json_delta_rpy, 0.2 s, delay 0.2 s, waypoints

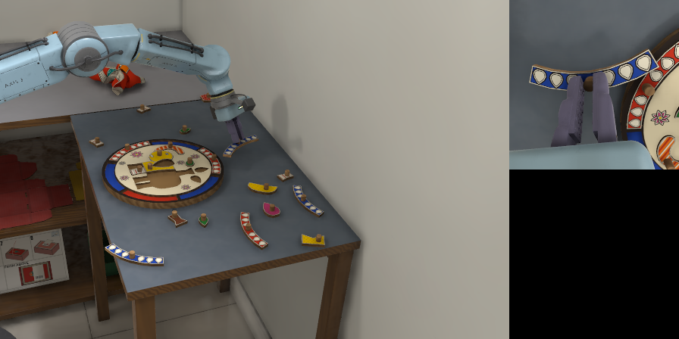R 808 -11 73, 24 -36 -90, -83 -55 0, 10. Base. Camera 292 -1278 831, 35 77 -53, 92 -38 6

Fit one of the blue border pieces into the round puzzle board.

{"arm": {"position": {"x": -40.5, "y": 31.1, "z": -4.8}, "rotation": {"roll": -0.2, "pitch": 0.1, "yaw": -17.3}, "grip": 0.00}}
